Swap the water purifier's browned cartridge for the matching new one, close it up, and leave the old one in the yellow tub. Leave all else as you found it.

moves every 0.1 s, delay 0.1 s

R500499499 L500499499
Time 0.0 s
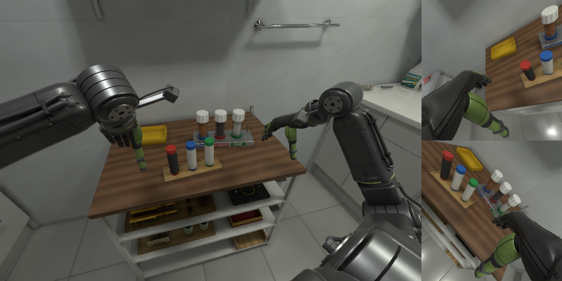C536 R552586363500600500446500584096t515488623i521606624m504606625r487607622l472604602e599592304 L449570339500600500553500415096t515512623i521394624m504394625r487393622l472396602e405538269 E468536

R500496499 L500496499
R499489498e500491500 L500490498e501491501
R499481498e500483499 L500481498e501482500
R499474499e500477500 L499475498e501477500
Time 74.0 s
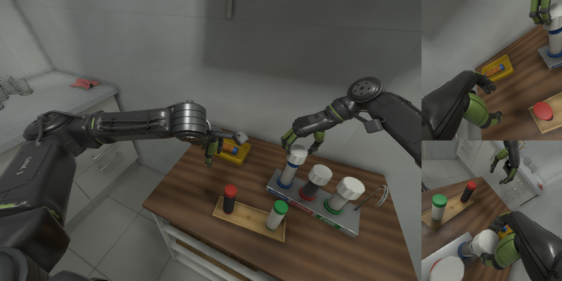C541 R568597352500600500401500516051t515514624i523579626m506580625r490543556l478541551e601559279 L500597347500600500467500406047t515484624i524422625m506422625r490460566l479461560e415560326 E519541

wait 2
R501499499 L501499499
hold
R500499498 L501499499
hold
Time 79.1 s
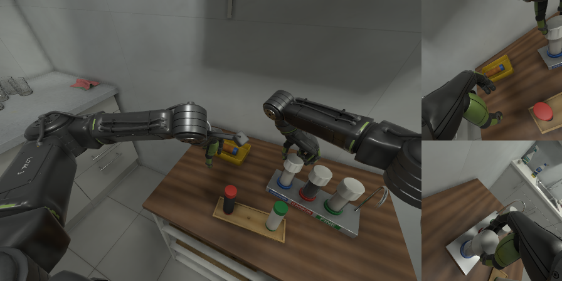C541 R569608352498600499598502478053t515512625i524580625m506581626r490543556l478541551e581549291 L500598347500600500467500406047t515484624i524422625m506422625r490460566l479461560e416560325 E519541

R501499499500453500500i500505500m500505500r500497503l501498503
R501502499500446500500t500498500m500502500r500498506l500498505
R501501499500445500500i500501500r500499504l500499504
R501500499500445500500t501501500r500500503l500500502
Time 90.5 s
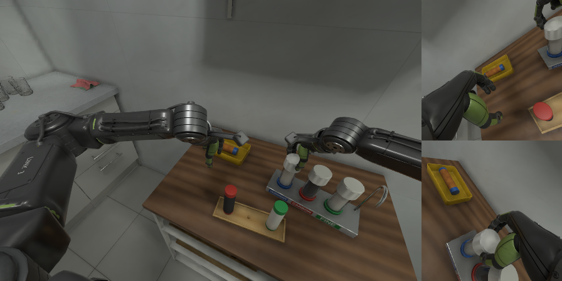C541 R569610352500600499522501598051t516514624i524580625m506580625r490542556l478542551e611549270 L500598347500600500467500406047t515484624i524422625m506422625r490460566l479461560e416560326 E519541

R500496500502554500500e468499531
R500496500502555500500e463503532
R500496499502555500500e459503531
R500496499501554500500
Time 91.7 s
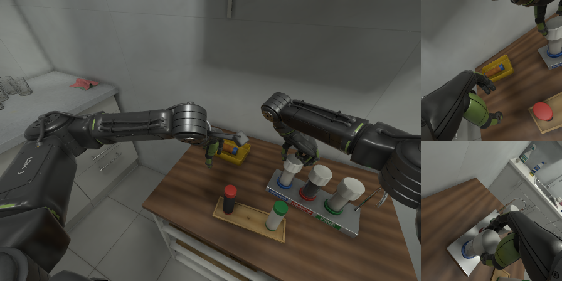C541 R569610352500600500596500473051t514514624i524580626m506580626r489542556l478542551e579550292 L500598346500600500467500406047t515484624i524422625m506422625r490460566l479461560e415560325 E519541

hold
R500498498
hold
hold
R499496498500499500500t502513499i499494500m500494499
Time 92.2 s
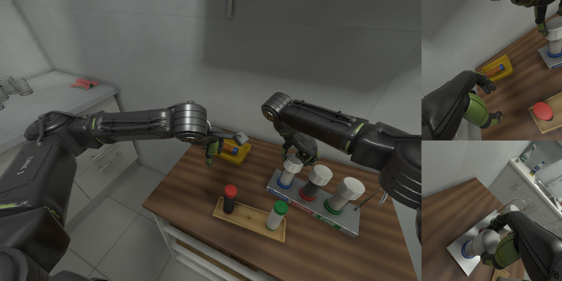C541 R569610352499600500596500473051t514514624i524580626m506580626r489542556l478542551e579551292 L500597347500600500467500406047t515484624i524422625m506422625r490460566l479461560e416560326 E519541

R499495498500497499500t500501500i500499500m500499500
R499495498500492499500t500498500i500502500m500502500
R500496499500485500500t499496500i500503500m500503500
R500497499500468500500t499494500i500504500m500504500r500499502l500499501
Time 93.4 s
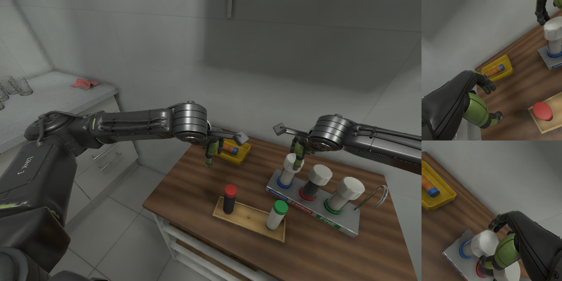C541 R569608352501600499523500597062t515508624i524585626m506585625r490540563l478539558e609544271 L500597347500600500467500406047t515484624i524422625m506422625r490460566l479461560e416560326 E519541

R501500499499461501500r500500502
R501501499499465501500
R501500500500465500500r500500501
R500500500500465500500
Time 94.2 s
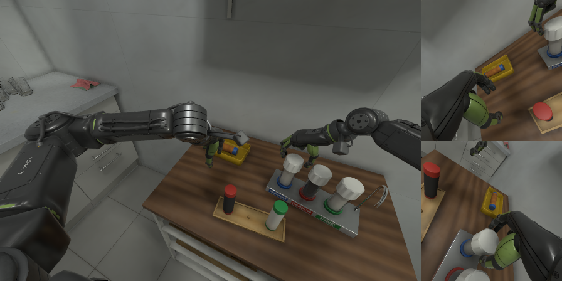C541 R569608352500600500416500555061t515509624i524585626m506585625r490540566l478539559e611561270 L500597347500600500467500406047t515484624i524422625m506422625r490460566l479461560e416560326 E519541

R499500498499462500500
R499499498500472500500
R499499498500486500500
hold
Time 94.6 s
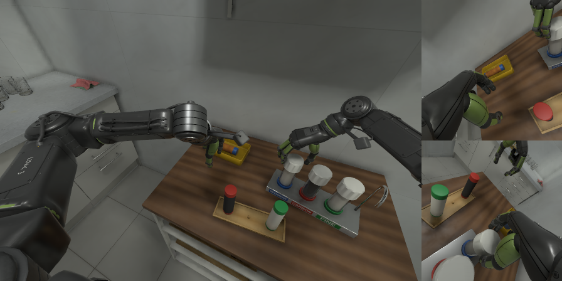C541 R569609352499600500401499516061t515509624i524585626m506585625r490540566l478539559e602563278 L500597347500600500467500406047t515484624i524422625m506422625r490460566l479461560e416560326 E519541

hold
hold
hold
hold
R501499500
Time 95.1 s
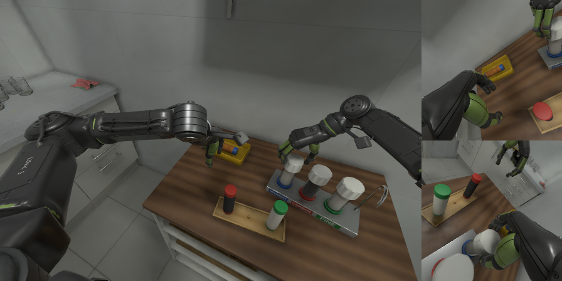C541 R569609352499600500401499516061t515509624i524585626m506585625r490540566l478539559e602563278 L500597347500600500467500406047t515484624i524422625m506422625r490460566l479461560e416560326 E519541

hold
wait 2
Rt500505500i500497499m500495500
hold
Rt500505500i500496500m500495500
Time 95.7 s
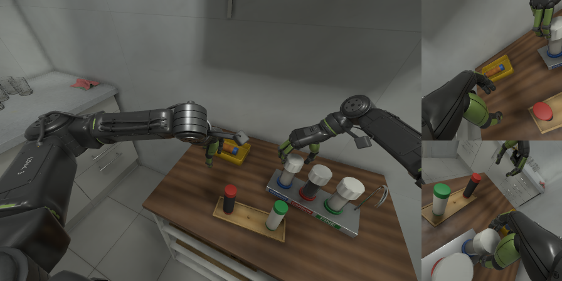C541 R569609352500600500401500516057t515511624i524583625m506583625r490540566l478539559e602563278 L500597347500600500467500406047t515484624i524422625m506422625r490460566l479461560e416560326 E519541

Rt500504500i500495500m500501500
Rt500499500i500495500m500501500
Rt500504500i499498500m500497500
Rt501521497i499491499m500489498r500500498l501500498
Rt503537490i498483497m500482495r500500497
R500499498500505500500t504542487i498479496m500479494l501500497
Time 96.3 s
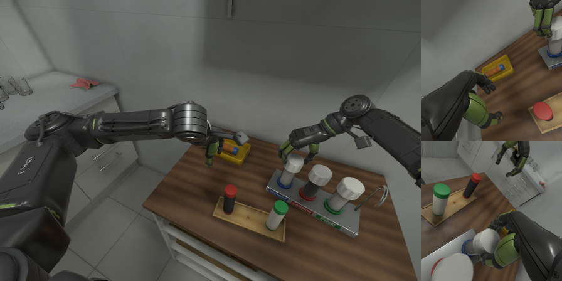C541 R569609352500600500401500516051t515515624i524580625m506581625r490540565l479539558e602563278 L500597347500600500467500406047t515484624i524422625m506422625r490460566l479461560e416560326 E519541

R500499499501518500500i498479496r500500497
R500499499501530500500t504542486i498477496m499477494r500500497l501500498
R500499499501539500500l501501498e525496475
R500499500501543500500r500500497l500500498
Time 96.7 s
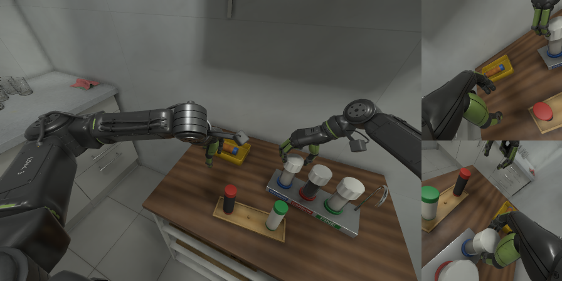C541 R569609352500600500408500540049t515516624i525580625m506581625r490540562l479539556e608563273 L500597347500600500467500406047t515484624i524422625m506422625r490460566l479461560e416560326 E519541

R500499500501542500500
R500498500501540500500i497477495m500478493r500501497l500500498
R500498500501540501500
R500498500501539501500
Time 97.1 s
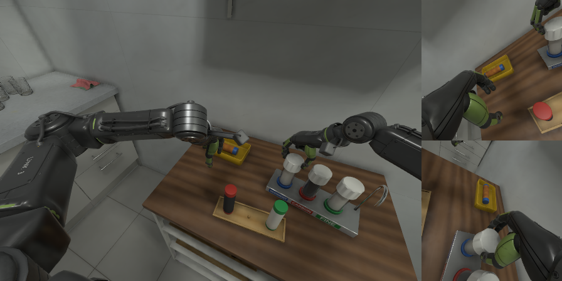C541 R569609352501600499455501589049t515516625i525580625m506580625r490541558l479540553e616558264 L500597347500600500467500406047t515484624i524422625m506422625r490460566l479461560e416560326 E519541

R500498500501541500500r500501498l500501498
R500498500501545500500
R500497501502547500500
R500497501502547500500r499502499l500501499
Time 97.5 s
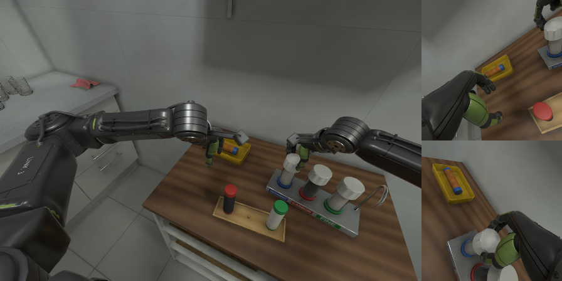C541 R569610352500600499516501599049t515516625i525579625m506580625r490542556l478541551e612557269 L500597347500600500467500406047t515484624i524422625m506422625r490460566l479461560e416560326 E519541

R500497501502545500500
R500496500502540500500
R501496500502533499500e478500519
R501496500501525499500e481498516
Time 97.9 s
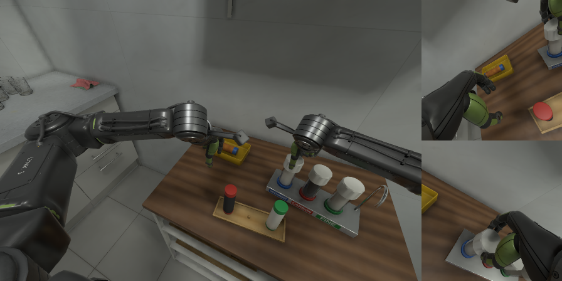C541 R569610352500600499571501570049t514515625i525579625m506580625r489543555l478542550e602558278 L500597347500600500467500406047t515484624i524422625m506422625r490460566l479461560e416560326 E519541

R501496500501520499500e484498513
R501496499501519500500
R501496499501519500500t506543485
R500496499501519499500
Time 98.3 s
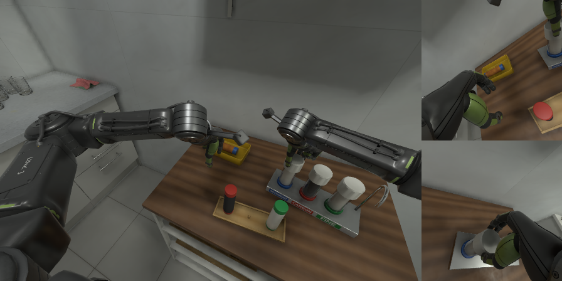C541 R569610352499600499587501549049t514515624i525579625m506580625r489543555l478542550e598558282 L500597347500600500467500406047t515484624i524422625m506422625r490460566l479461560e416560326 E519541

R500496499501519499500
R500496499501519499500e483493511
R501496498501519499500t509543485i496478495e483487511
R501496498501519499500e483485510
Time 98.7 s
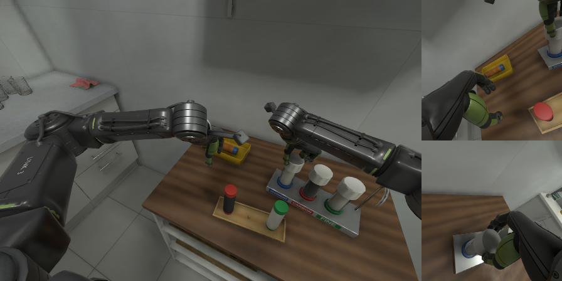C541 R569609352499600500598501519049t511516624i525579625m506580626r489543555l478542550e590556287 L500597347500600500467500406047t515484624i524422625m506422625r490460566l479461560e416560326 E519541

R501495498500516499500e484485509
R501495498500512499500e488491506
R501495498501509499500t511543485e490494505 Le500500500
R501495498501507499500e492494503
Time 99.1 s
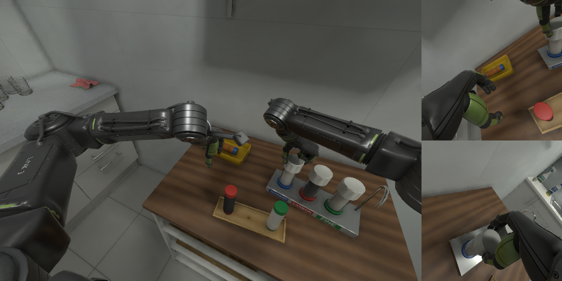C541 R569610352499600499600501500049t511516624i525579625m506580626r489543555l478542550e586553289 L500597347500600500467500406047t515484624i524422625m506422625r490460566l479461560e416560325 E519541

R501495498500507499500e491496504
R501495498500508499500t513543485e491497503
R500499498500498500500e500501500 L500499499
L500500498
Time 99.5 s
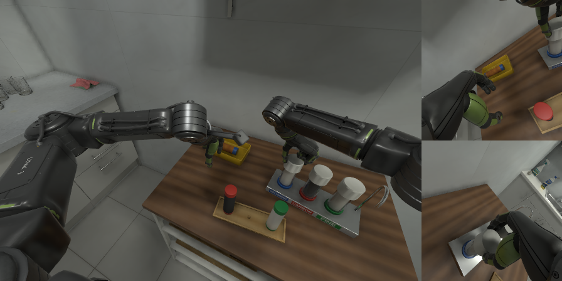C541 R569610352499600500600501491049t509516624i525579625m507581626r489543555l478542550e583551290 L500597347500600500467500406047t515484624i524422625m506422625r490460566l479461560e416560325 E519541

Rt515543485m499477493
hold
hold
Rt510529493i497485497m500485496
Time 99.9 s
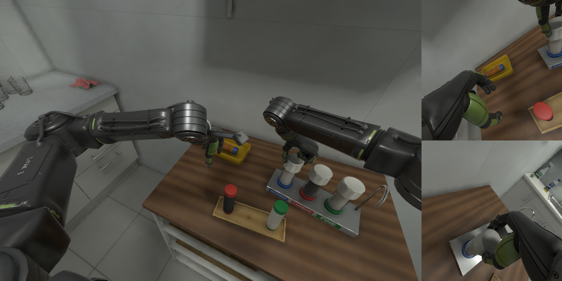C541 R569610352499600500600501496050t512515624i525579625m506581626r489543555l478542550e585552289 L500597347500600500467500406047t515484624i524422625m506422625r490460566l479461560e416560326 E519541

Rt502507500i499496500m500496500
Rt500498500i500501500m500501500
Rt500497500i500504500m500503500
Rt501493500i500507500m500506500r500499501l500500501
Rt503489499i499511499m500511499r500498504l501499504
Rt503493500i499506500m500506500l501497504
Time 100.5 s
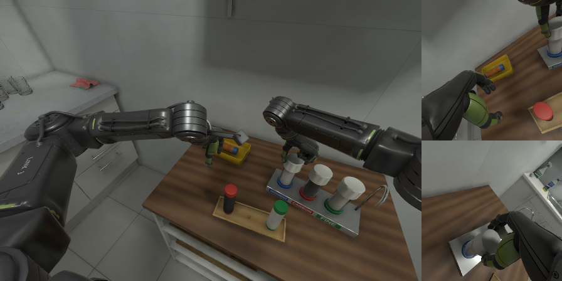C541 R569610352499600500600501495057t512511624i525583626m506584626r489543556l478542551e585552290 L500597347500600500467500406047t515484624i524422625m506422625r490460566l479461560e416560326 E519541

Rt502499500i499500500m500499500r500498506l500499504
R501496499r500500504l500500502
R500487499r500500503l501500502
R501475494501497500500r500500502l501500502e505479497
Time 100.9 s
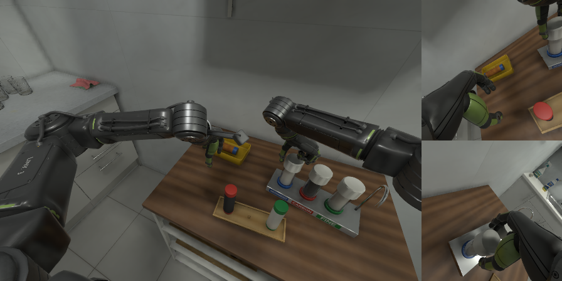C541 R569609353500600500600500495066t514506624i524587625m506587626r490541562l478540556e584551290 L500597347500600500467500406047t515484624i524422625m506422625r490460566l479461560e416560326 E519541

R502466482501489500500t501501500r500500502e519460486
R505462468500482500500r500500502l500500502e531451474
R507465456499475501500r500500502e540458464
R507469450499472501500e544470457
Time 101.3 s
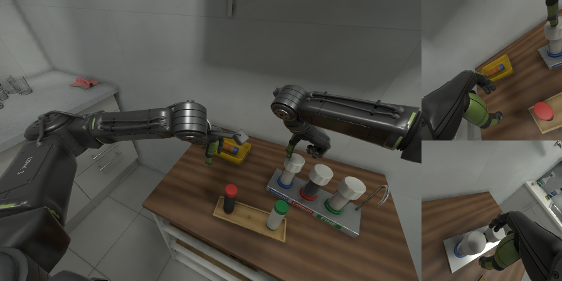C541 R570596345500600501600500510065t515507624i524587625m506587626r490541564l478540558e592536283 L500597347500600500467500406047t515484624i524422625m506422625r490460566l479461560e416560326 E519541

R507473450499473501500r500499501l501500501e541480455
R506478454500476500500e535488457
R504489466500483500500e524496469
R502498478499491500500l500499501
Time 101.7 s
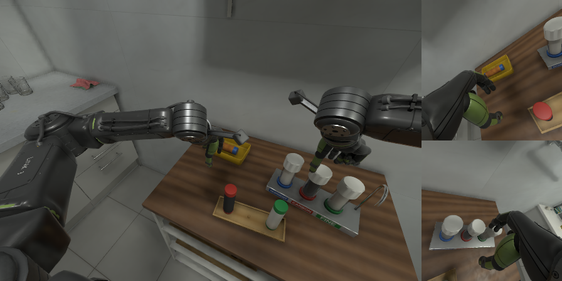C541 R572584323499600501586500550065t515507624i524587625m506587626r490540566l479540559e612526262 L500597347500600500467500406047t515484624i524422625m506422625r490460566l479461560e416560326 E519541

R501501490499496500500
R500500497
hold
hold
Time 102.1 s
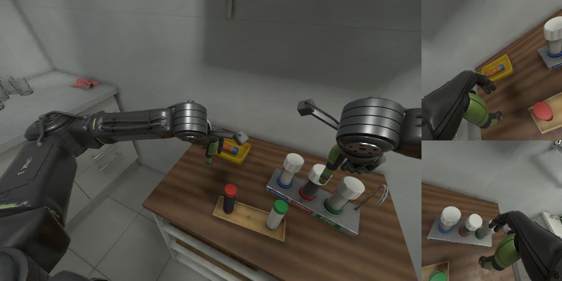C541 R573585319499600500583500555065t515507624i524587625m506587626r490540566l478539560e613527260 L500597347500600500467500406047t515484624i524422625m506422625r490460566l479461560e416561326 E519541

hold
hold
hold
hold
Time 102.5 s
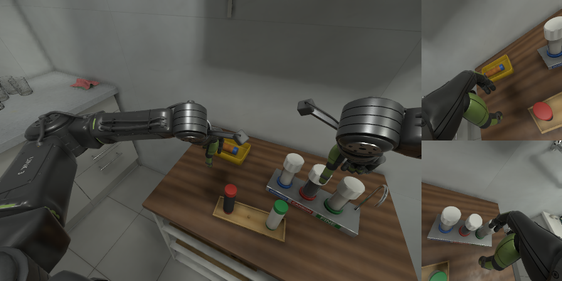C541 R573585319499600500583501555065t515507624i524587625m506587626r490540566l478539560e613527260 L500597347500600500467500406047t515484624i524422625m506422625r490460566l479461560e416561326 E519541

hold
hold
hold
hold
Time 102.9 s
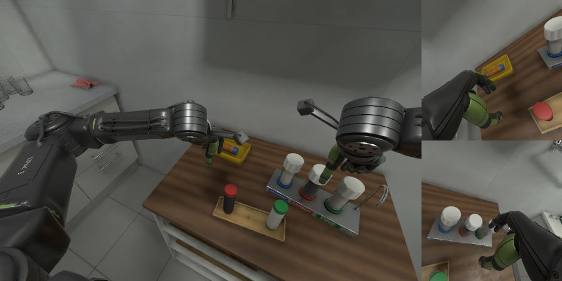C541 R573585319499600500583501555065t515507624i524587625m506587626r490540566l478539560e613527260 L500597347500600500467500406047t515484624i524422625m506422625r490460566l479461560e416561326 E519541

done
